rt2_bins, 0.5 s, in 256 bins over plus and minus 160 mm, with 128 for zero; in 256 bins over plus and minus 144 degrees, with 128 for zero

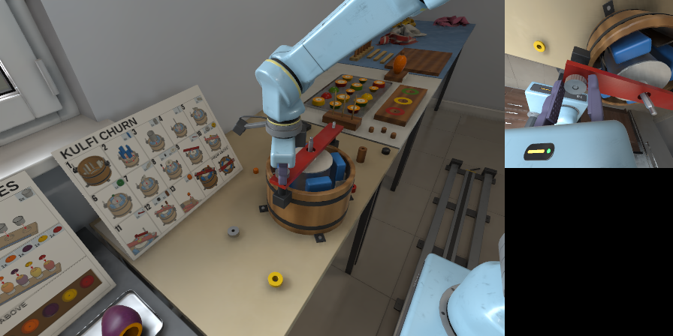R 494 5 202, 0 1 -100, 54 -84 0, 37. Base. Camera 243 393 564, 52 -59 -62, -78 -62 -6

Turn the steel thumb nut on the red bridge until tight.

0 134 141 128 128 128 182 125 128 128 128
